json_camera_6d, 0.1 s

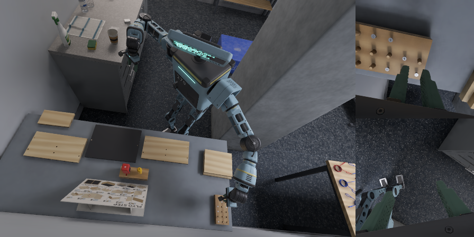R -341 -391 1286, -22 51 83, -64 -71 28, 70. L 324 544 1158, -14 48 87, 9 -87 49, 20. Base. Camera 2058, 15 -47 -87
{"right": {"position": [-0.341, -0.391, 1.286], "rotation": [-0.736, 0.473, -0.484, -0.642, -0.715, 0.277], "gripper": 0.070}, "left": {"position": [0.324, 0.544, 1.158], "rotation": [-0.986, -0.145, -0.078, 0.088, -0.866, 0.491], "gripper": 0.020}, "base": [0.000, 0.000, 0.000]}

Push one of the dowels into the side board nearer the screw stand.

{"right": {"position": [-0.341, -0.391, 1.286], "rotation": [-0.736, 0.474, -0.484, -0.642, -0.715, 0.277], "gripper": 0.070}, "left": {"position": [0.315, 0.549, 1.177], "rotation": [-0.985, -0.149, -0.085, 0.089, -0.868, 0.489], "gripper": 0.020}, "base": [0.000, 0.000, 0.000]}
